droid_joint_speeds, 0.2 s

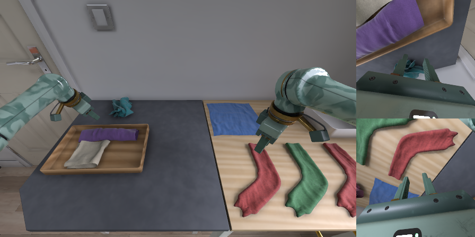R joints 89 57 -73 114 127 -121 57, 473 -267 134, 1 0 -100, -65 76 -1, 35. L joints 77 43 -54 62 91 -87 1, 692 388 75, 39 -8 -92, 56 81 17, 41. Torso joints 240. Base. Head 0 42. Camera 193 0 500, 74 0 -67, 0 -100 0

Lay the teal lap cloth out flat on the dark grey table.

[0.00, 0.00, 0.00, 0.00, 0.00, 0.00, 0.00, 0.69, 0.00, -0.34, 0.09, -0.54, -0.21, 0.50, -0.61, 0.68, 0.000, 0.000, 0.000, 0.00, 0.00, 0.00]
